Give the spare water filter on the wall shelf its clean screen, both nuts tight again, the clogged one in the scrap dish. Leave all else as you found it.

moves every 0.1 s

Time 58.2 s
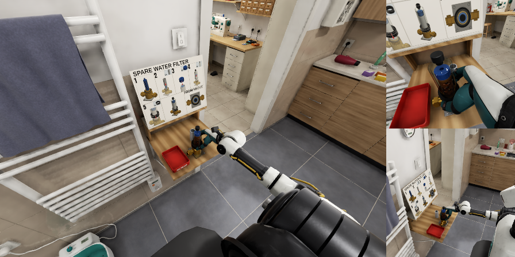C544 R508653384430571491487500599053t515512624i524580625m506581625r490543556l478542551e583613293 E465543

R501498503500472499500
R500498504500469500500
R500498504500466500500
R499497504500467500500
R498497504500469500500t497515499m500492499
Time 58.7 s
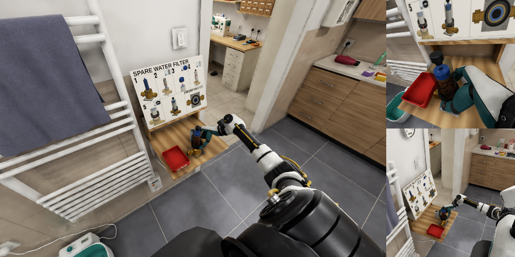C544 R508653385442571460443500582053t516512624i524580625m506581625r490543556l478542551e571609310 E465543

R498497502500473500500t498508500i500496500m500496500
R499497501501482500500t500501500i500499500m500499500
R500497500501490500500t500499500i500502500m500502500
Rt500497500i500505500m500505500
Rt499493500i500508500m500508500r500499502l500499501
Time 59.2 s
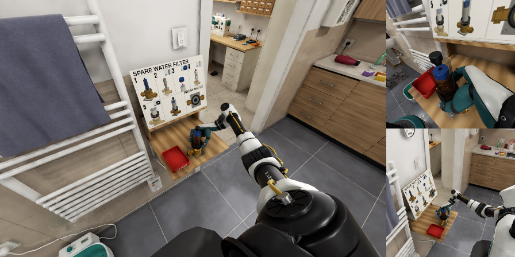C544 R508653385457571443420499560058t516509625i524582625m507583625r490543556l478542551e556605321 E465543

Ri499508500r500498504l500498504
Rt499496500i499504500r500499503l501497504
Rt499500500m500501500r500499506l501499505
hold
R499498498r500500504l500500503
